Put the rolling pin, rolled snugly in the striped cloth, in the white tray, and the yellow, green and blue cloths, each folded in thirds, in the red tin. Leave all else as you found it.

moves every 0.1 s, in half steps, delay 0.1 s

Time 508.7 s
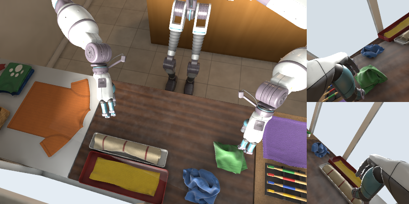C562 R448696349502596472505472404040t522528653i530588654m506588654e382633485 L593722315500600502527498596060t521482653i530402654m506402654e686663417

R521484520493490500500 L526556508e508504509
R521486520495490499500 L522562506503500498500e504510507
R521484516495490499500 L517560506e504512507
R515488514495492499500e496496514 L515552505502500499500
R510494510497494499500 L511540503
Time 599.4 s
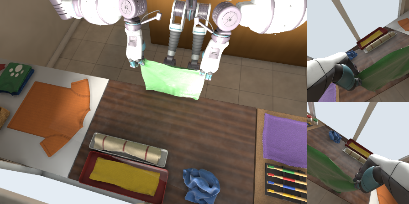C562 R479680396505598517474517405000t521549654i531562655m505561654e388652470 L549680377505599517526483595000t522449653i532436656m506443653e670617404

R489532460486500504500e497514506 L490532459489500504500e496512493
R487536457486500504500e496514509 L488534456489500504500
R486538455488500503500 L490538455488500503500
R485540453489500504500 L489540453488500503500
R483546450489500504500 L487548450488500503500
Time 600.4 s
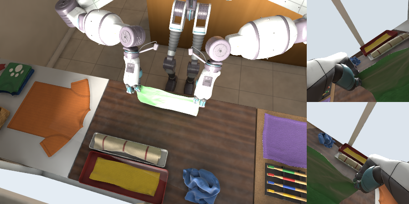C562 R473701372500600500473500404000t521549654i531562655m505561654e389662470 L543700353500600501527499596000t522449653i532436655m506444653e665627397

R486538460492500502500 L490540459492500502500
R489526469494500501500 L494528466494500501500
R493518483 L498518480
R496508493
hold
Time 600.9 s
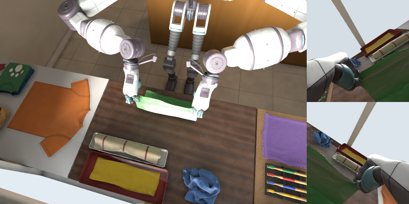C562 R471708364499600496473496404000t521549654i531562655m505561654e391666469 L541708345499600496527504596000t522449653i532436655m506444653e661631394

R498498501498500501500
R497498499
hold
hold
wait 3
R494508490498500501500 L497508488498500501500
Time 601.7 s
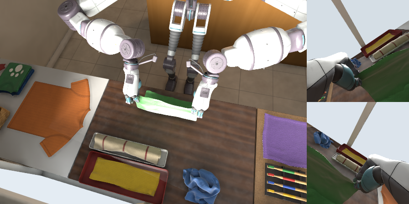C562 R471708364499600495473495404000t521549654i531562655m505561654e391667469 L541708345499600496527504596000t522449653i532436655m506444653e661631394

R489518476497500502500 L492518474497500502500
R484530465495500503500 L490530462494500501500
R483534459492500502500 L487534454494500501500
R484538456492500502500 L486538448492500502500e478518485
R483538454492500502500 L485538446492500502500e475518484
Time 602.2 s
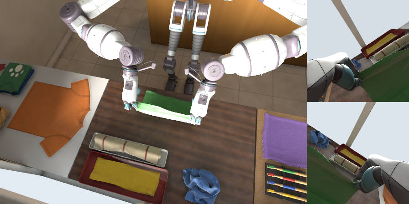C562 R468714357498600492473492404000t521549654i531562655m505561654e392670468 L538714338498600493527507596000t522449653i532436655m506444653e658634392

R482540453492500502500 L485538446489500502500e475520484
R480542454492500502500 L486542448492498502500e478526485
R483540454492500502500 L485540451492500502500e475526484
R485532458492500502500e508514491 L487534454492500502500e479524487
R486526469493500504500 L491526461e483520491
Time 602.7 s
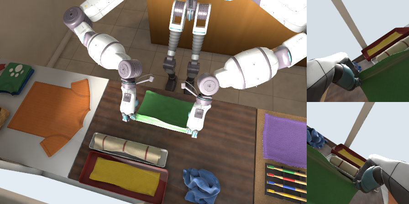C562 R464725345497599486474486405000t521549654i531562655m505561654e395675465 L533725324496599486527514595000t522449653i532436655m506444653e650641388

R489516476 L495516471494500501500e487514494
R493514488497500502500 L498512485e494510497
hold
hold
hold
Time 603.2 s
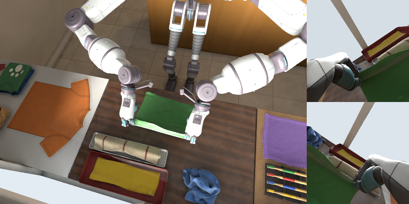C562 R463727342496599484474483405000t521549654i531562655m505561654e396676464 L532727320496599484527516595000t522449653i532436655m506444653e648642387

hold
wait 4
R499506505498500501500 L503504501498498501500
R503512512497500502500 L506510506497498502500
R504518519495500503500 L506518510496500500500
R505518520494500501500 L507520512494500501500
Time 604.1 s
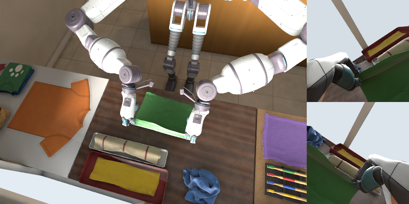C562 R464729344495598482474481405000t521549654i531562655m505561654e396678466 L532729321495598482526518595000t522449653i532436655m506444653e649644387

R504520523494500501500 L508520514492500502500
R503520526492500502500 L508520518492500502500
R506518527489500504500 L509518523489500502500e514518508
R505518529489500504500 L510516525488500503500e514516508
R505514529487500505500 L509512527486500504500
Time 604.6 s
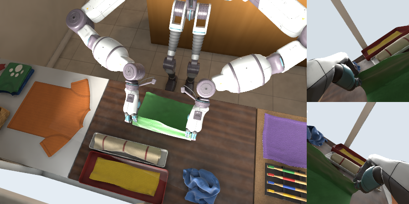C562 R466734349493596474474473407000t521549654i531562655m505561654e394682471 L534734326493597475526526593000t522449653i532436655m506444653e652649389

R505516529485500506500 L510514529484500505500
R505516529484500505500 L511516531484500505500
R505518529484500505500e494516526 L512516528484500505500
R505518529484500505500 L512518528484500505500
R506520531482500506500 L510520529482500506500e511530512
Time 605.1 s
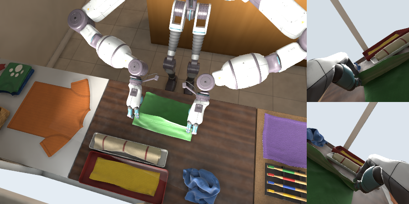C562 R467737356490593463475462411000t521549654i531562655m505561654e393686477 L536737332490593464525538589000t522449653i532436655m506444653e656655391

R506524531482500506500 L510524529481498504500
R506524531482500506500 L510524529481500504500
R505526529482500506500 L512526528481500504500
R505522525482500506500 L510522525482500506500
R503520521487500505500 L506518522487500505500
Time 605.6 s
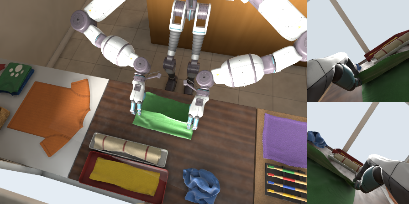C562 R469742362487586450477448417000t521549654i531562655m505561654e393693484 L538742339486586451523551583000t522449653i532436655m506444653e658663394

R503514517489500504500 L505512516490500503500
R501508509 L505506509494500501500e501506502
L504504502
hold
hold
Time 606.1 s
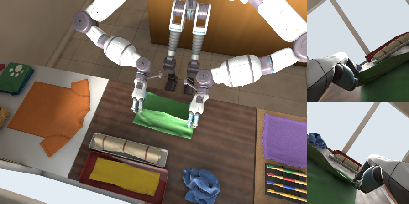C562 R470745365486582445478443421000t521549654i531562655m505561654e393697488 L538745342484582446522557579000t522449653i532436655m506444653e659667395

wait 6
Rt503523490i498487494m501497497 Lt502479491i497515494m500498499
R497500502503502501500t501498498i499512502m501514500 Lt500504499i498492500m499479503
Rt500473500i499527501m501527501 L502500499502500499500t499528501i499472500m499466503
R498498501503500501500t501469501i499531500m501531501 L503500501t500531501i499468499m500463502
R500498500503500498500t500472501 L501500502504500500500t500529500i498474499m500477499
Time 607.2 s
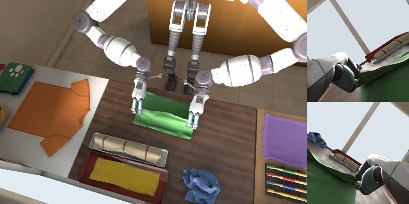C562 R470745365485583446478444420023t521537653i530579656m506580655e393696488 L539745342485583446522556580023t522463654i531420656m505418655e659667395

R499500503503500498500t500488499i500514498m500513499 L500502504504500500500t500513499i499488499m500489499
R501500506506500499500i500506499e495488496 L501500506506500499500
R503500512509500499500t500499500 L503500512510500497500
R507498519512500497500m500501500 L504498519511500496500
R509502527516500495500 L506500527514500496500
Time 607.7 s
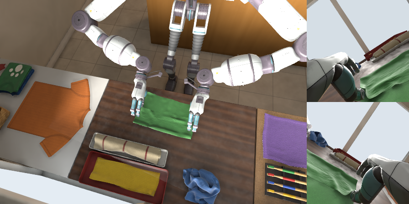C562 R470745367486585450477448418060t521518653i529598654m506598654e393694487 L539745343486585450523552582061t522483653i530402655m506402654e660666395

R510500529518500494500 L508500530516500495500e507482500
R509500532518500494500 L509500532518500494500e507478500
R511500531518500494500 L509500532519500493500e507478500
R510498529518500494500 L508498530520500495500e508480502
R510496529519500496500 L508496530519500496500e508482502
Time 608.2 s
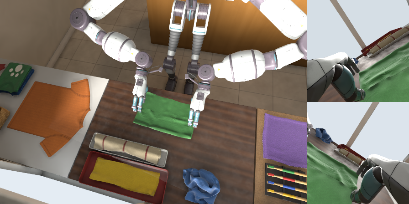C562 R473746375490593463475462411060t521517653i529598654m506598654e391691488 L542745352490593464525538589061t522483653i530401655m506402654e662661396

R512492528519500496500 L510494529518500494500e508480502
R513492530518500494500 L510494529518500494500e508480502
R514494531518500494500 L509496532518500494500e508482502
R514498536518500494500 L510498533518500494500e505482501
R519500540519500496500 L512498537518500494500
